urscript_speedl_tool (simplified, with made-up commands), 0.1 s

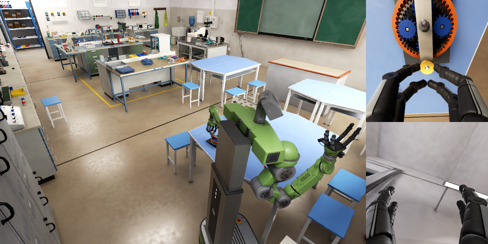R 771 539 818, -7 -99 -10, -96 9 -28, 126, tips 18 -74 147, 18 74 147, -18 74 147, -18 -74 147. L 290 1146 1710, 0 100 0, -83 0 -56, 23, tips 19 19 146, 18 -20 147, -18 -7 143, -18 9 143. Base. Camera 1233, 0 51 86, 100 0 0

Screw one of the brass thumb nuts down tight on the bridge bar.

right: speedl(in_tool([0.000, 0.000, 0.000, 0.00, 0.00, 0.00]), a=5)
right: rq_move(0)
right: set_thumb([0.000, 0.000, 0.000])
right: set_index([0.000, 0.000, 0.000])
right: set_middle([0.000, 0.000, 0.000])
right: set_ring([0.000, 0.000, 0.000])
left: speedl(in_tool([0.004, -0.042, 0.000, 0.03, 0.01, 2.19]), a=5)
left: rq_move(239)
left: set_thumb([0.000, 0.000, 0.000])
left: set_index([0.000, -0.012, 0.005])
left: set_middle([0.000, -0.011, 0.004])
left: set_ring([0.000, 0.010, 0.004])
set_base([0.000, 0.000, 0.00])
